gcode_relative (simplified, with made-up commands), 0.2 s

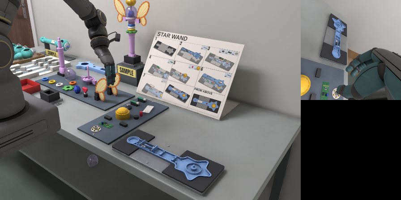R 422 -42 164, 0 0 -100, -50 -87 0, 30, tips 13 18 105, 18 61 105, 3 61 105. Base. Camera -223 -732 527, 71 56 -43, 62 -79 0

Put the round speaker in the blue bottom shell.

G91 G1 X29.3 Y8.3 Z-27.9 A0.0 B0.0 C0.0 S30.7
